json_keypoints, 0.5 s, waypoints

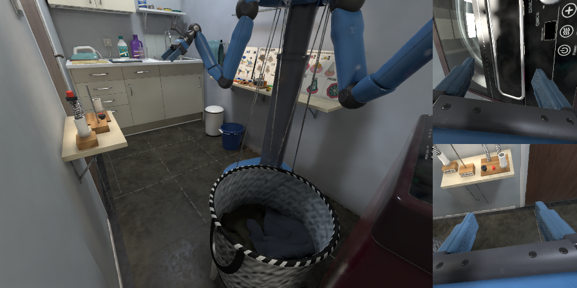R 355 -532 1053, 77 -22 -60, -28 -96 0, 94. L 411 608 1043, 28 52 -80, -40 -70 -59, 94. Base. Camera 1064 353 1135, -70 -52 -49, -61 79 2
{"right": {"points": [262.9, -505.1, 1125.4, 370.9, -477.1, 1053.4, 339.2, -586.6, 1053.4]}, "left": {"points": [377.7, 545.4, 1139.1, 388.5, 568.5, 1008.8, 433.8, 648.1, 1076.3]}, "base": [0.0, 0.0, 0.000]}

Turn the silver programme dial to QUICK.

{"right": {"points": [263.2, -504.8, 1125.6, 370.9, -477.0, 1052.9, 339.1, -586.5, 1053.4]}, "left": {"points": [435.1, 517.0, 1126.0, 428.5, 571.0, 1010.2, 510.8, 578.2, 1042.9]}, "base": [0.1, 0.0, 0.000]}
